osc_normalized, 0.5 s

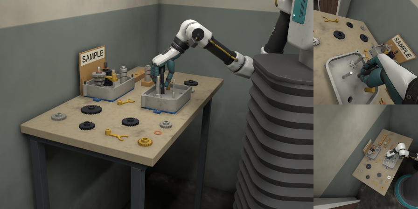R 437 -261 874, -2 0 -100, 98 18 -2, 7, tips 17 35 124, 25 56 126, 6 57 126, -10 43 56, -22 42 51. Base. Camera 461 963 1261, 0 -93 -36, -100 -1 4

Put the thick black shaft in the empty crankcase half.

[-0.008, 0.007, -0.072, -0.023, -0.030, 0.007, 1.00, -0.010, -0.006, 0.003, 0.000, 0.000, 0.000, 0.000, 0.000, 0.000, 0.000, 0.000, 0.000, 0.000, 0.000, 0.000, 0.000, 0.000, 0.000]
